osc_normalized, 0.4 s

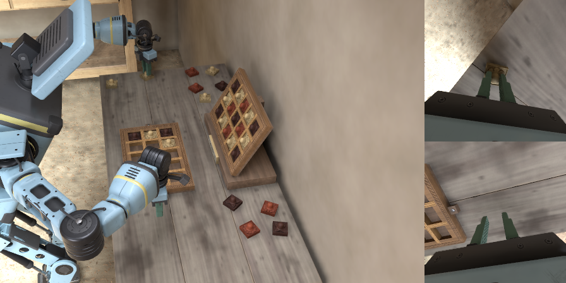R 468 -305 82, 0 -1 -100, 0 -100 1, 30. L 530 566 31, 0 0 -100, 48 -88 0, 18. Base. Camera 385 -1309 1238, 18 73 -66, 98 -22 3

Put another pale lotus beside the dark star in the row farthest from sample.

[0.000, 0.000, 0.000, 0.000, 0.000, 0.000, 0.45, -0.001, -0.011, 0.115, 0.000, 0.000, -0.007, 1.00, 0.000, 0.000, 0.000]
